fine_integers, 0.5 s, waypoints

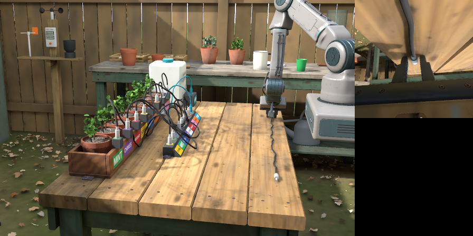R 295 -361 16, 1 -71 -71, 100 2 0, 23. Base. Camera 325 1576 487, 20 -95 -25, -98 -21 1
29490,-36110,1647,17394,17753,-7229,2262,0,0,0

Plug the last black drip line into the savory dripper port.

29514,-36064,1633,17386,17749,-7221,0,1,0,-2
